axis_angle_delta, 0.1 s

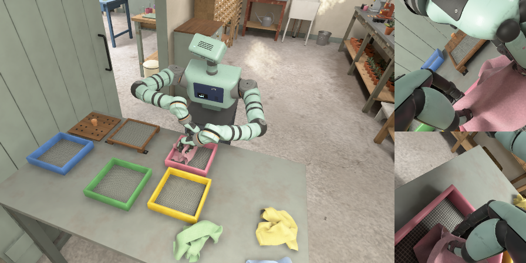R 523 27 92, 0 -16 -99, 0 99 -16, 0, tips 13 33 103, 17 46 105, 4 45 105. L 619 26 92, 0 -15 -99, 0 99 -15, 1, tips 13 -34 103, 17 -47 105, 3 -47 104. Base. Camera 1357 302 858, -74 -22 -63, -32 95 4

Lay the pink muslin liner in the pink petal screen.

right position: -0.1 1.2 -0.6; rotation: -1.00 -0.08 0.02 1.7; thumb: 0.1 0.9 -0.4; index: 0.0 -0.8 -0.3; middle: 0.0 -0.3 -0.1
left position: 0.0 1.2 -0.7; rotation: -0.95 -0.32 0.00 1.6; gripper: 0.0; thumb: 0.1 -0.9 -0.3; index: 0.0 0.8 -0.3; middle: 0.0 0.2 -0.1
base: 0.0 0.0 0.0
